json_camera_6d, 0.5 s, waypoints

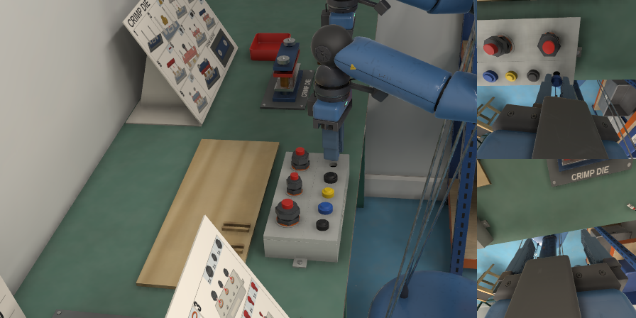R 235 -224 1608, 8 83 56, 21 -56 80, 94. L 187 -18 1402, 9 83 55, 40 -54 74, 21. Base. Camera 857, -8 -83 -55
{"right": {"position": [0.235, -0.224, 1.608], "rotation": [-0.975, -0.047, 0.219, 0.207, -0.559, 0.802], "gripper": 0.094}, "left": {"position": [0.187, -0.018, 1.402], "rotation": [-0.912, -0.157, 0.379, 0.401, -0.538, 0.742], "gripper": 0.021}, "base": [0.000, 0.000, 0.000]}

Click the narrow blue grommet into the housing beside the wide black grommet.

{"right": {"position": [0.235, -0.224, 1.609], "rotation": [-0.975, -0.047, 0.219, 0.207, -0.559, 0.803], "gripper": 0.094}, "left": {"position": [0.188, -0.011, 1.407], "rotation": [-0.912, -0.157, 0.379, 0.401, -0.538, 0.742], "gripper": 0.000}, "base": [0.000, 0.000, 0.000]}
